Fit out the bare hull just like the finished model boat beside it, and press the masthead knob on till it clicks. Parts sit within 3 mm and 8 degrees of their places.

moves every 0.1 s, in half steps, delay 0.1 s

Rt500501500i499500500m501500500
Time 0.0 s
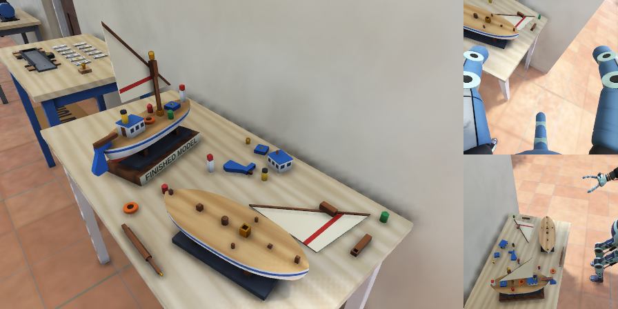C534 R508570259550552569573516434142t500418647i571541647m429541647e422472237

R500494510499496496500t500512500i490494500m510494500
R503482525497490490500
R507478547494480482500t500511500i491495500m509495500
R510482569493470476500t500507499i491495499m509495499
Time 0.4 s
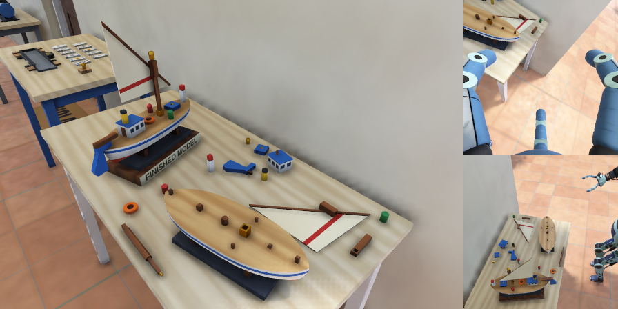C534 R509567263549551571577511438126t500429647i562535647m438535647e421472237

R509500567495470479500t500506500i491495500m509495500
R508522549499478491500t500505500i491495500m509495500
R505526524500488500500t500506500i490494500m510494500
R501514509t500507500i490494500m510494500
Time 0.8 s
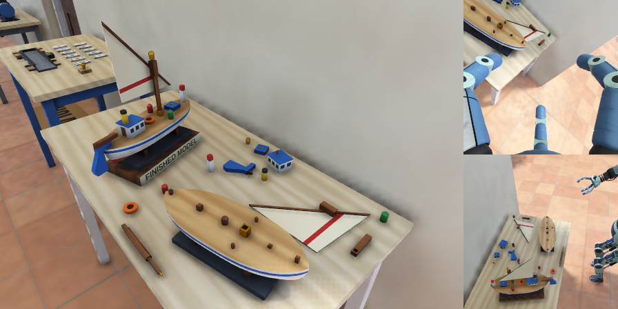C534 R511569275541548577588501453107t500436647i552530647m448530647e427473237

R498504501t500508500i491495500m509495500
Rt500508500i496498500m504498500
Rt500508500i497498500m503498500
Rt500499500i499499500m501499500
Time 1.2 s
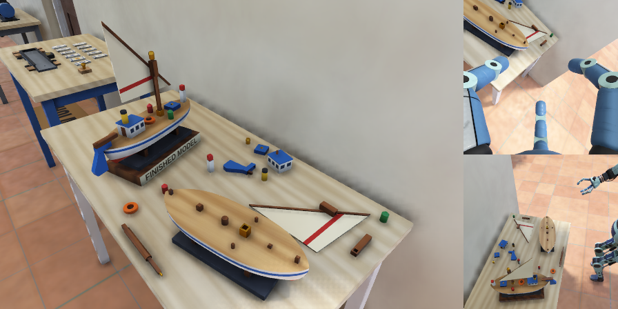C534 R510570276540548578589501454087t500446647i543525647m457525647e429473237

Rt500507499i484491497m516491497 B501501500
Rt500501500i498499500m502499500 B504504500
Rt500515498i485491497m515491497 B508509500
Rt500501500i507504501m493504501 B512515500
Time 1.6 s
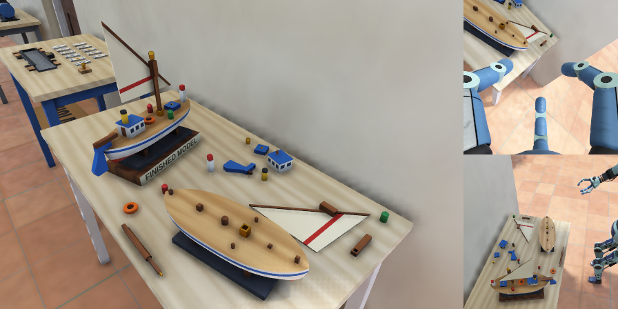C534 R511570277540548578589501454072t500450646i535520646m465520646e429473238

B516520500
Rt500495501i510506501m490506501 B519523500
B523527500
B526530500
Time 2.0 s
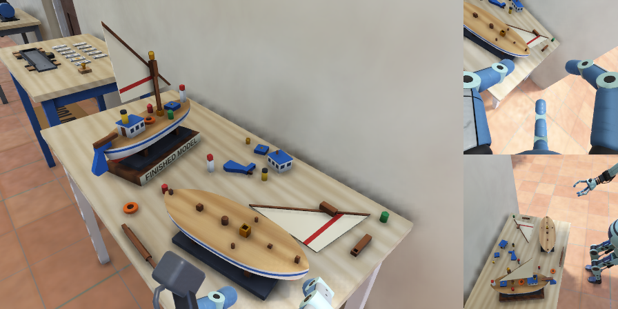C534 R510570288540548578589501454079t500452647i541523647m459523647e429473248

B528533500
B530535500
B531536500
B531537500
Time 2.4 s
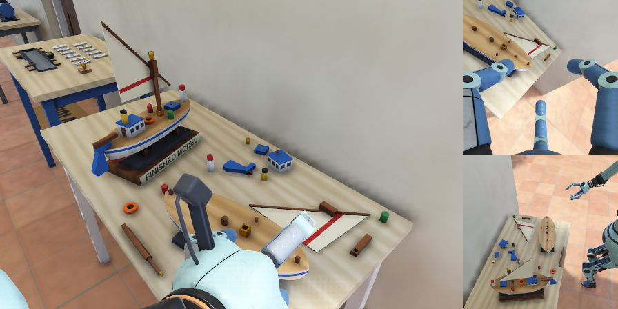C534 R510570307540548578589501454081t500451647i542524646m458524646e429473266

B531537500
B531537500
B531536500
B529534500
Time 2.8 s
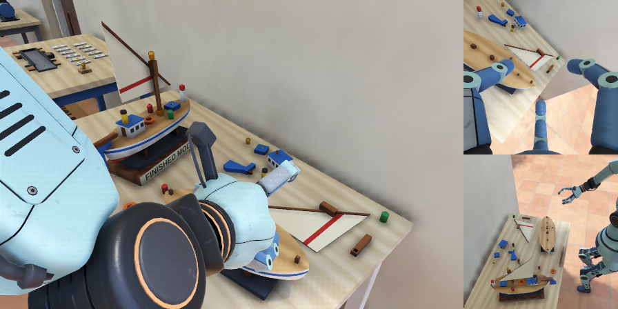C534 R510570329540549578589501454081t500451647i542524646m458524646e429473287

B527532500
B523528500
B520524500
B518521500
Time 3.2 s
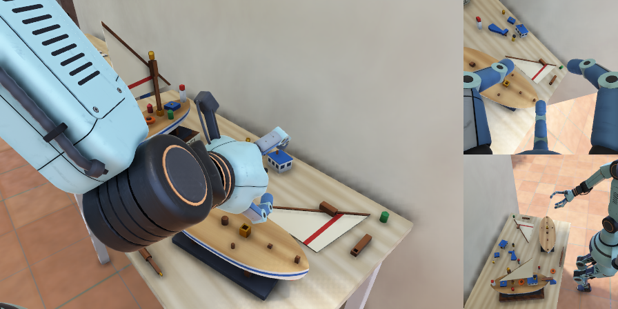C534 R510570346540549578589501454081t500451647i542524646m458524646e429473305

B514517500
B510512500
B506507500
hold
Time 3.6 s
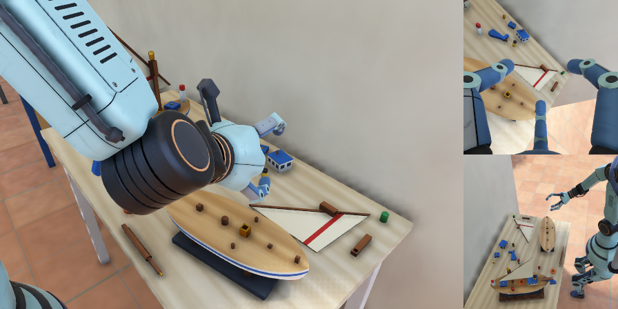C534 R510570355540549578589501454081t500451647i542524646m458524646e429473315

hold
R483498514496492498500
R464496536492480496500
R444498555485468493500
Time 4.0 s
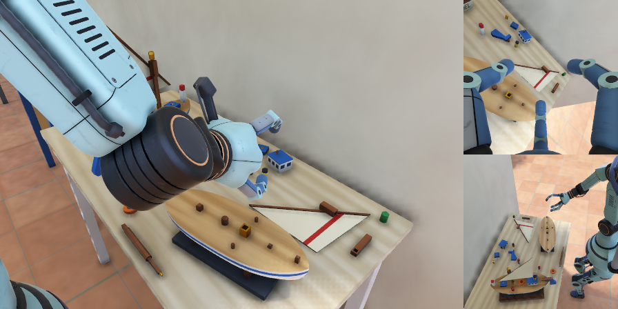C534 R508570357537550578590499457081t500451647i542524646m458524646e428473316

R432502566480460492500
R427506567476454490500
R427508562473450487500
R432510556474448484500
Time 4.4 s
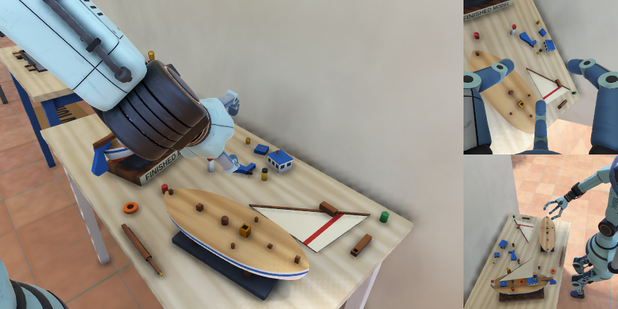C534 R493571371517560578599488487081t500451647i542524646m458524646e420472317

R435510554476448483500
R439512549477450482500
R438512547479448481500
R440514543479450481500
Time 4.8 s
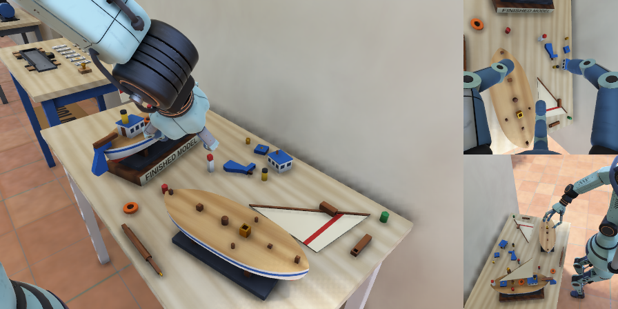C534 R478573382498573568593476528081t500451647i542524646m458524646e417472315

R441516542479450478500
R442520539482450478500
R444522538484448477500
R444524535484448477500
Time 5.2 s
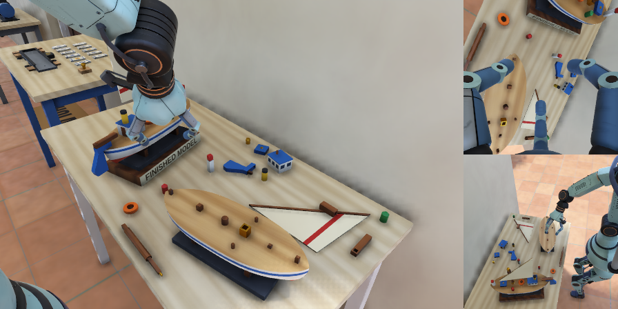C534 R465578391488584553571469564081t500451647i542524646m458524646e417472315

R443528534485450476500
R444532532486450478500
R444538532486448478500
R447542528486448478500
